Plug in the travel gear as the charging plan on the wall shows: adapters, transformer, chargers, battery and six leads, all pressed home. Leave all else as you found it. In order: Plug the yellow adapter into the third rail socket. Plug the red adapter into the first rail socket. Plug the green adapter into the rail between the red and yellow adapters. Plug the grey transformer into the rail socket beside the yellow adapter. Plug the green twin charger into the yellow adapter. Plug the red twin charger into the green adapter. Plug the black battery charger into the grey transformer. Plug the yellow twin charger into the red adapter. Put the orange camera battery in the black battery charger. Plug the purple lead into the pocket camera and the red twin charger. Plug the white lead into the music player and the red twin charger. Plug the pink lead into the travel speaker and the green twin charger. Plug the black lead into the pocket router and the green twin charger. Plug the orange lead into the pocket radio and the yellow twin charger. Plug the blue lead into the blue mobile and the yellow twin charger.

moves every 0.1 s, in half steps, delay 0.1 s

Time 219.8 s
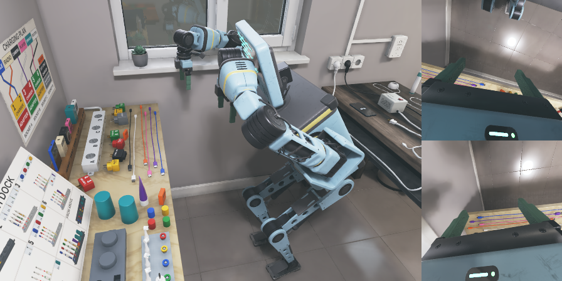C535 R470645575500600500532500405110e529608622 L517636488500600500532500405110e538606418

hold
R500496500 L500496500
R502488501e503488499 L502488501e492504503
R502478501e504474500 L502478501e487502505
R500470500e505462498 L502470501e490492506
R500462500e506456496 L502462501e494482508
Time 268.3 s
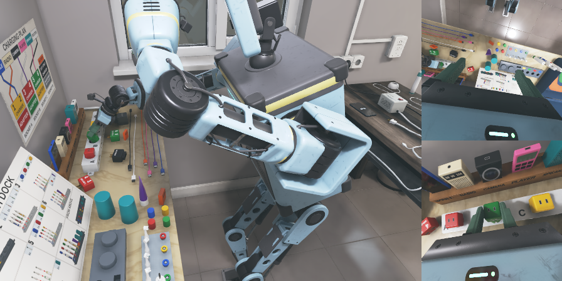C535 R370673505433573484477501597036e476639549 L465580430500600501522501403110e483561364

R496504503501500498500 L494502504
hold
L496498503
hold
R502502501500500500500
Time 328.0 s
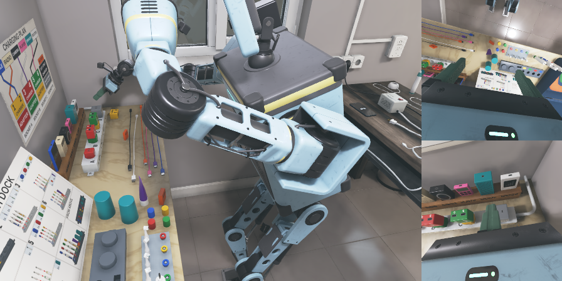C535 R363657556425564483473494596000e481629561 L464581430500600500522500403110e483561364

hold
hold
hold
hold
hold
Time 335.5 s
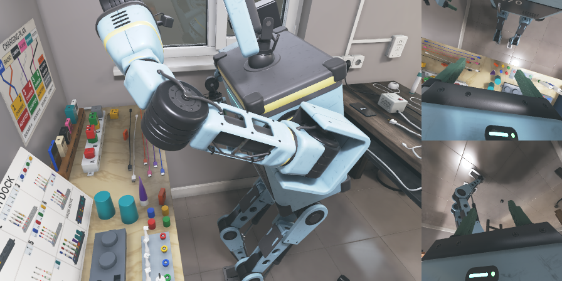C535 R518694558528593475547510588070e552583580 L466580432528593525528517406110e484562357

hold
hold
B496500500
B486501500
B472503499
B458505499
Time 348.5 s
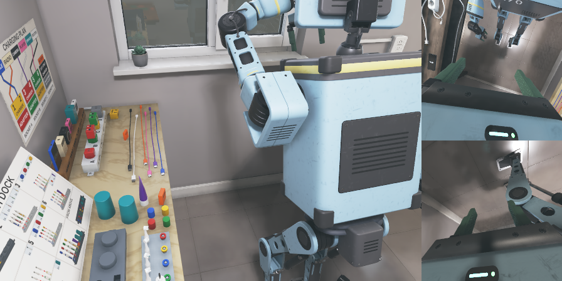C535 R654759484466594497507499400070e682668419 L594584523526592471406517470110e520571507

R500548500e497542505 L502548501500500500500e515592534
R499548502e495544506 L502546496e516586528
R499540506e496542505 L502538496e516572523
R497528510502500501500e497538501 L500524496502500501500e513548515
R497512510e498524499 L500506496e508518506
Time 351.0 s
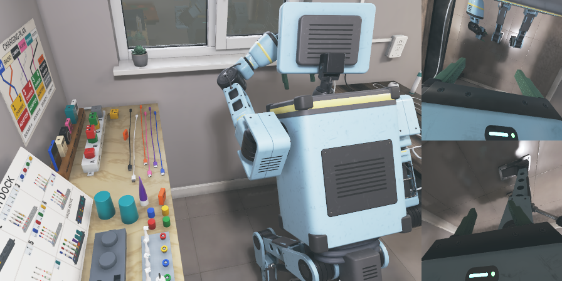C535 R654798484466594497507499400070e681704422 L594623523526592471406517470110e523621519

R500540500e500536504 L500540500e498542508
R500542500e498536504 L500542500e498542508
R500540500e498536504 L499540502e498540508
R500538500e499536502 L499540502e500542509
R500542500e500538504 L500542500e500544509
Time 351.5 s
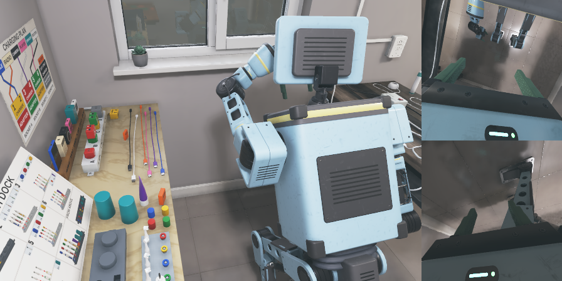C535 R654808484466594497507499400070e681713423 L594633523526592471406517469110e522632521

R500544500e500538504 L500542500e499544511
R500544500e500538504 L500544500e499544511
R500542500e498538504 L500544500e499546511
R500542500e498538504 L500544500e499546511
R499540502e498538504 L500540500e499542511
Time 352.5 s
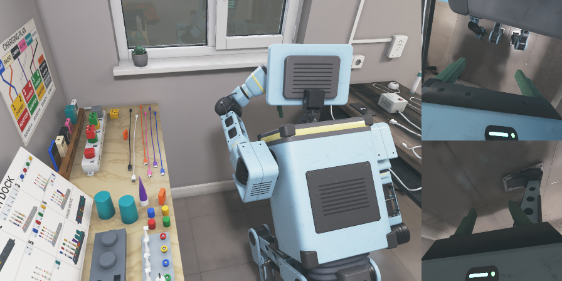C535 R654832485466594497507499400070e680734424 L594658524526592471406517470110e522657527

R501542503e500538504 L498554514496500500500e498558514
R500540500e498536504 L498554514494500499500e498558514
R500538500e499534502 L496554513e496556513
R499538502e498536504 L496554513496500498500e495558515
R499540502e498536504 L498554514496500498500e498558514
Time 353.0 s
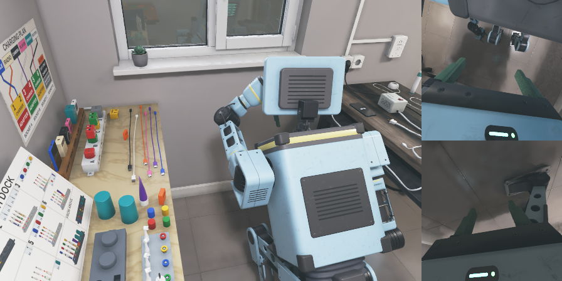C535 R654843485466594497507499400070e680744426 L593672527527591468406516469110e521672531

R499540502e498534504 L497552516496500498500e498556514
R499534502e501532503 L497544512496500500500e498548513
R500528500502500501500e501528498 L497536510e501540512
R500520500e501522498 L499526506e500530509
R500514500 L498516504
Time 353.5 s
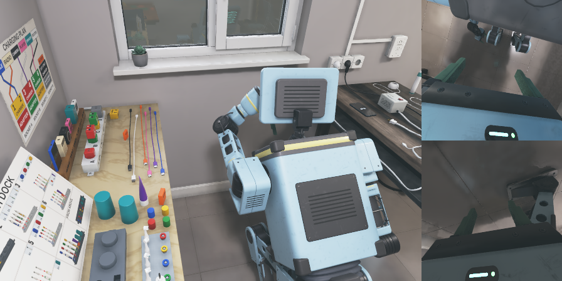C535 R654851485466594498507500400070e680752426 L592683531527590465407516468110e521684535

R502506501
hold
L500502500498500499500
hold
hold
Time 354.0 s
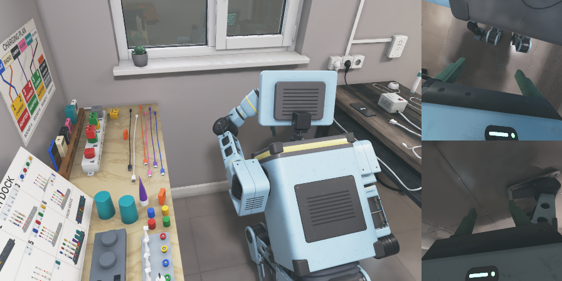C535 R654852485466594498507500400070e680752426 L592684530527589465407516468110e520685535

R510506494500496500506
R524514487500490500500
R545524475500482500500
R560532467500474500500
R575542459500468500500
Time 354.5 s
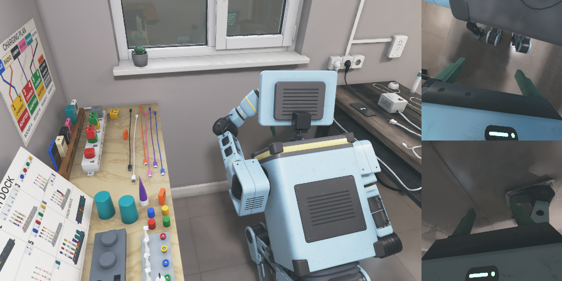C535 R661855482467594494517500402076e688751429 L592684531527589465407516468110e520685535

R582548455500466500500
R581552457500470500500
R576554461500474500500
R571554463500478500500
R566554465500482500500
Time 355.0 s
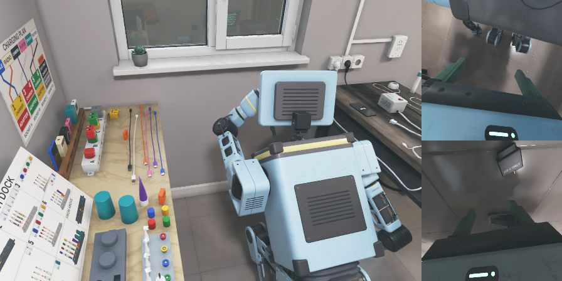C535 R682869470469594485544500410076e700752438 L592684531527589465407516468110e520685535

R557550470500484500500
R549542477500486500500
R536530482500490500500
R523518489501494498500
R512508494
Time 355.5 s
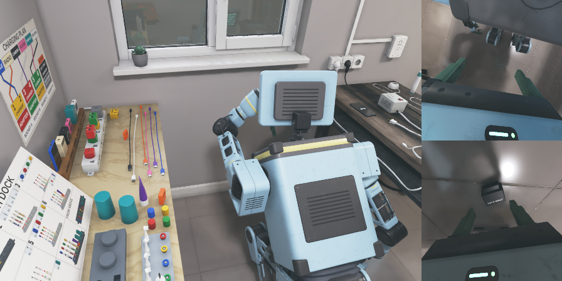C535 R695880463471594481555500416076e701757446 L592684531527589465407516468110e520685535

hold
hold
hold
R495508496496496503500
R492518494495492506500
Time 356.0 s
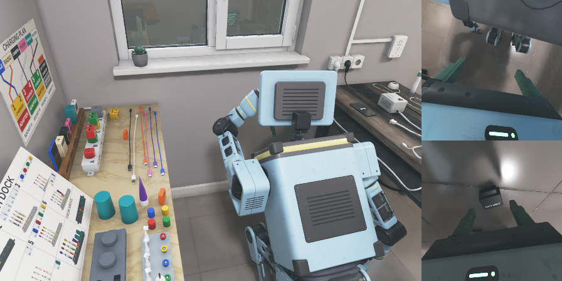C535 R695881463471594480556500417076e701758447 L592684530527589465407516468110e520685535

R491530496494490508500
R491536496494490508500
R493538497497494507500
R495536496498496504500
R498526499
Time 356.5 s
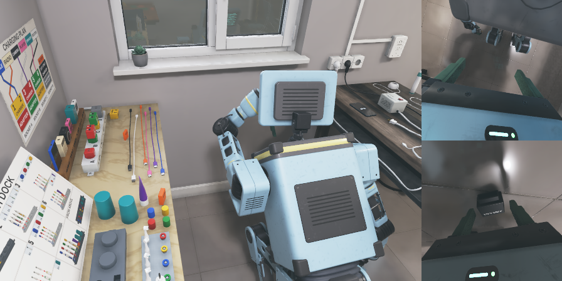C535 R693891462467591474562500422076e695767459 L592684531527589465407516468110e520685535

R500516500
R500508500
R500504500
hold
hold
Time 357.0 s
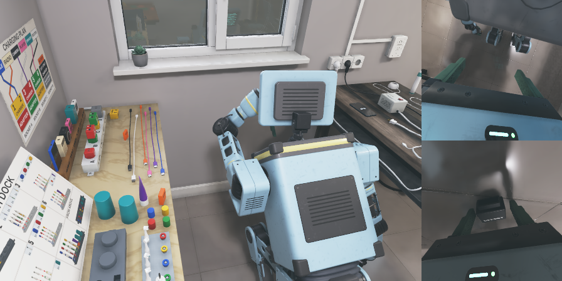C535 R693893462467591474562500422076e693769462 L592684531527589465407516468110e520685535

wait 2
R500500500500500500460
R500500500500500500460
R500500500500500500460
R500500500500500500460
R500500500500500500490
R500500500500500500490
R500494500500500500490
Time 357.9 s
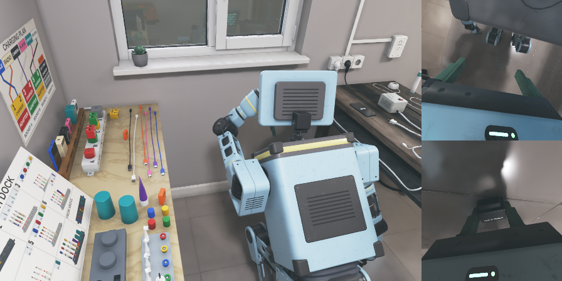C535 R693893462467591474562500422053e693769462 L592684531527589465407516468110e520685535

R500486500
R498474504
R492460512
R480450524499500502500
R465444536e528466460
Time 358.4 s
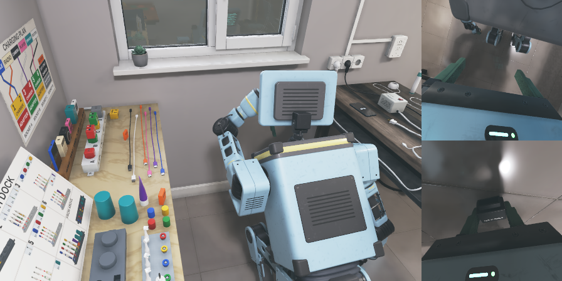C535 R692886463467591474562500422053e700762454 L592684531527589465407516468110e520685535

R458444546e521474470
R457452548
R464466543
R472478531
R482486518
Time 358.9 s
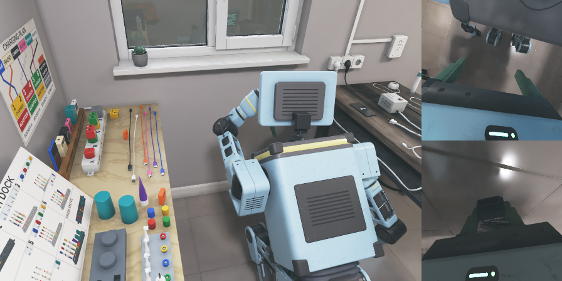C535 R682874475467591474562500422053e704757449 L592684531527589465407516468110e520685535

hold
R499500502
R500500500498500499500
hold
hold
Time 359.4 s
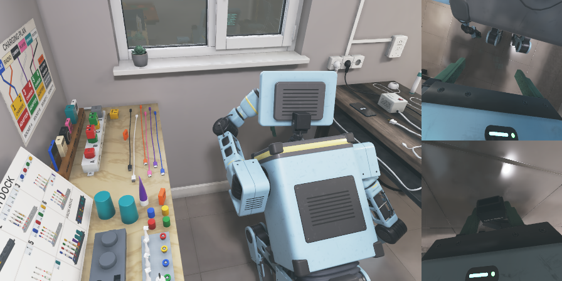C535 R681873476467591473562500422053e704757449 L592684531527589465407516468110e520685535

hold
R491500518505498503500
R482498538512496503500
R468496567517492506500
R453494593523488507500
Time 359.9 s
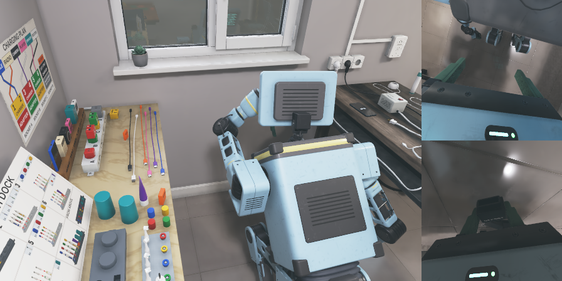C535 R678872482466591478564505423053e703759451 L592684531527589465407516468110e520685535

R440488620531486509500
R432480632537484511500
R428470636539484512500e480526532
R428464636539484510500e477526533
R427454633540484508500e479524534
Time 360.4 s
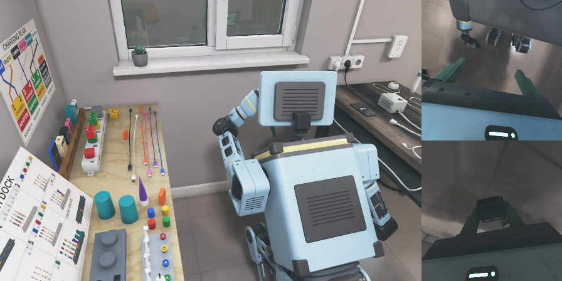C535 R660867515459591501572533439053e698766460 L592684531527589465407516468110e520685535

R427446629542484509500
R427436623542484509500
R427426620543486507500
R428416616544486506500
R430410608544486506500
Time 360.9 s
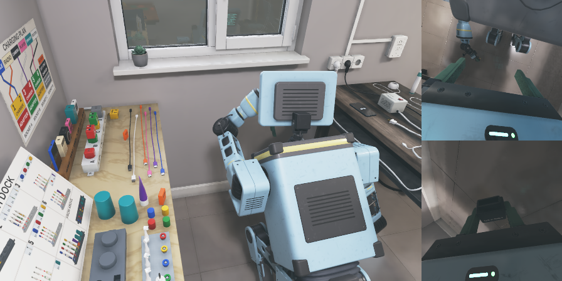C535 R638847553449580532576559472053e693771470 L592684531527589465407516468110e520685535

R433400601544488506500
R436392596544490506500
R439382588545490504500
R443376581547492505500
R447368572547494503500
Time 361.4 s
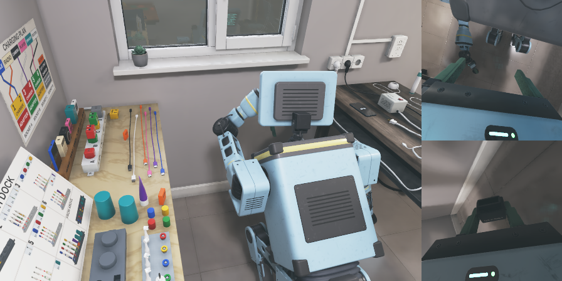C535 R621817578442559556574567507053e687775478 L592684531527589465407516468110e520685535

R452362563547494503500
R459356553547496503500e482508524
R463350544547498503500e480506524
R472346535549502504500e474508516
R479348525547502503500e460510509
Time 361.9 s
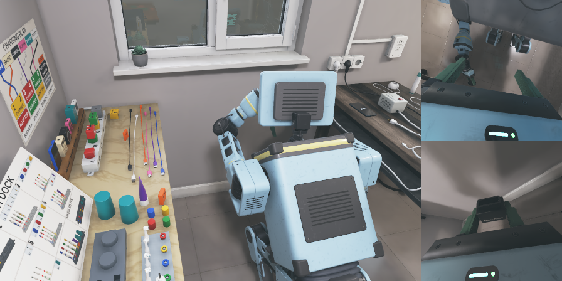C535 R611781591439532573572560534053e681777484 L592684531527589465407516468110e520685535

R486360515544504501500e447512503
R492380507537504502500e443512499
R496412503526504501500e455508501
R497444501517502502500e467504500
R497474501509502500500
